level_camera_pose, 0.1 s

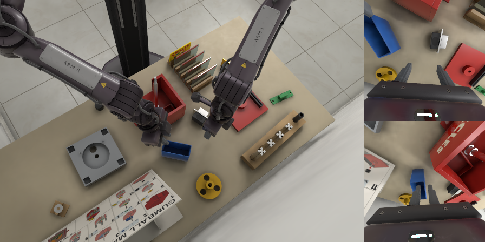R 7 884 273, 35 93 -7, 19 0 98, 19. L 168 890 315, 0 100 -1, 57 1 82, 66. Base. Camera 1783, 6 93 35, 100 -7 0
R502721318535593493519500598019 L542722329500600499557501582066 B500500500

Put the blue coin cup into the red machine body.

R505728318535593493519500598019 L538720339500600500558501582066
